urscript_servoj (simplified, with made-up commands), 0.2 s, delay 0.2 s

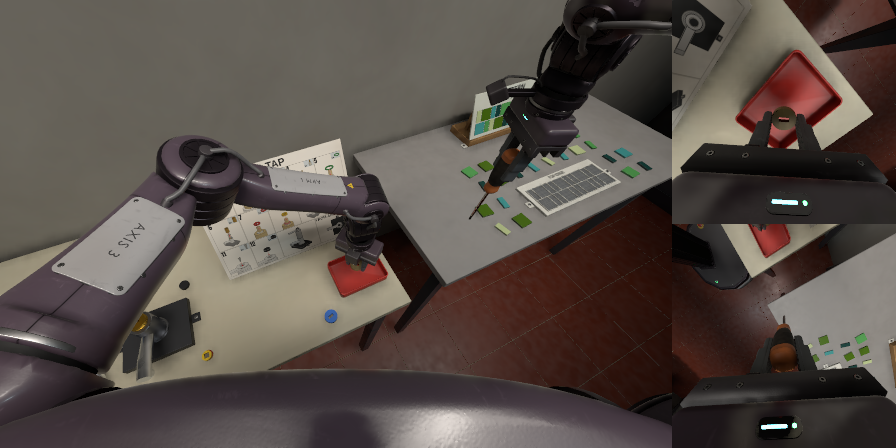R joints 144 42 -145 97 -73 35 -141, 501 -324 382, 0 0 -100, 100 2 0, 29. L joints 83 -6 -120 67 -61 4 -41, 460 -60 64, 0 0 -100, -46 -89 0, 34. Torso joints 854. Base. Head 0 55. Camera 129 -3 734, 57 0 -82, 0 -100 0
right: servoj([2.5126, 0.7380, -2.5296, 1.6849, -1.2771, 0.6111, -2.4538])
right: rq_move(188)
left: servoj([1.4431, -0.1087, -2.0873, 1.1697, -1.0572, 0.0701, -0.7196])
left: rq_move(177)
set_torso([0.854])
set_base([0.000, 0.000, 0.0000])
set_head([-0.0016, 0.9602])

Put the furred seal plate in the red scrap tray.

right: rq_move(255)
left: servoj([1.4353, -0.1084, -2.0919, 1.1677, -1.0498, 0.0579, -0.7143])
left: rq_move(255)
set_base([0.000, 0.000, -0.0004])
